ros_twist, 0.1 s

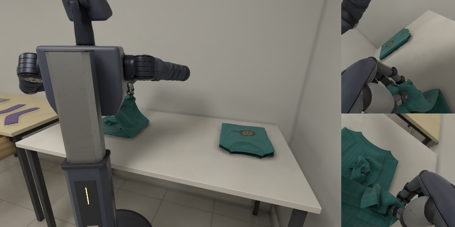R 518 -108 199, -9 -14 -99, 49 85 -17, 1, tips 14 43 123, 16 60 125, 3 59 126, -13 53 122, -28 54 109. L 336 -34 199, -10 -30 -95, 28 91 -31, 1, tips 20 -42 122, 27 -58 126, 3 -58 125, -13 -53 122, -27 -53 110. Base. Camera -786 -266 539, 94 -9 -34, -9 -100 1

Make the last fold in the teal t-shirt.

right_twist: {linear: {x: 0.045, y: 0.089, z: -0.052}, angular: {x: -0.04, y: 0.04, z: -0.03}}
right_gripper: {position: 0.000}
right_thumb: {thumb_x: 0.000, thumb_y: 0.000, thumb_z: 0.000}
right_index: {index_x: 0.000, index_y: 0.000, index_z: 0.000}
right_middle: {middle_x: 0.000, middle_y: 0.000, middle_z: 0.000}
right_ring: {ring_x: 0.000, ring_y: -0.009, ring_z: 0.000}
right_little: {little_x: 0.000, little_y: 0.000, little_z: 0.000}
left_twist: {linear: {x: 0.041, y: 0.088, z: -0.057}, angular: {x: -0.07, y: 0.02, z: 0.01}}
left_gripper: {position: 0.000}
left_thumb: {thumb_x: 0.000, thumb_y: 0.000, thumb_z: 0.000}
left_index: {index_x: 0.000, index_y: 0.000, index_z: 0.000}
left_middle: {middle_x: 0.000, middle_y: 0.000, middle_z: 0.000}
left_ring: {ring_x: 0.000, ring_y: 0.000, ring_z: 0.000}
left_little: {little_x: 0.000, little_y: 0.000, little_z: 0.000}
cmd_vel: {linear: {x: 0.000, y: 0.000}, angular: {z: 0.00}}
